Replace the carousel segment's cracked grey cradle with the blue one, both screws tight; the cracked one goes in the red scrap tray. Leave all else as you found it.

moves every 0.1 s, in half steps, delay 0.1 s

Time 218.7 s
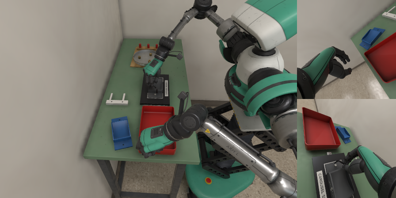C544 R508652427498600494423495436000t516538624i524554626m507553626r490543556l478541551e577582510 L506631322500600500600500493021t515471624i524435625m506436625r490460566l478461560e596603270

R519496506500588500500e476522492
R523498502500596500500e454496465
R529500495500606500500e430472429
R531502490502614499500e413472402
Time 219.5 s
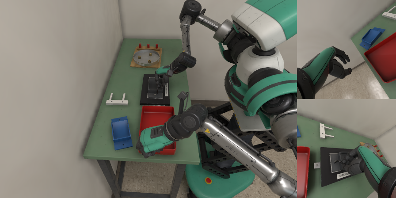C544 R519652425493600501430494571000t516538624i524554626m507553626r490543556l478541551e556581487 L506632322500600500600500493021t515471624i524435625m506436625r490460566l478461560e596604270

R514494478504574498500e495444402
R509500487501544497500e501470442
hold
R500500500499504498500
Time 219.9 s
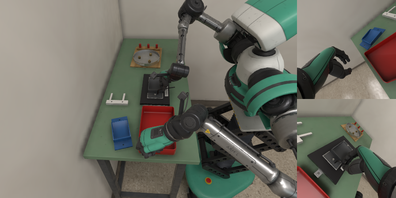C544 R521652421495600506479493598000t516538624i524554626m507553626r490543556l478541551e553571466 L506631321500600500600500493021t515471624i524435625m506436625r490460566l478461560e596603270

hold
R502498499
hold
hold
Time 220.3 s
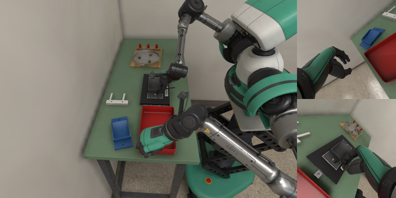C544 R521652421496600505481494598000t516538624i524554626m507553626r490543556l478541551e553570465 L506631322500600500600500493021t515471624i524435625m506436625r490460566l478461560e596603270

hold
R487510511501502493500
R476518520501502488500
R478516519502502490500
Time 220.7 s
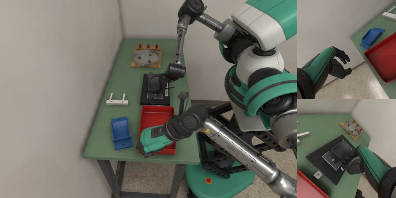C544 R520653422499600506482494598000t516538624i524554626m507553626r490543556l478541551e552571466 L506631322500600500600500493021t515471624i524435625m506436625r490460566l478461560e596603270

R487508511
hold
hold
hold
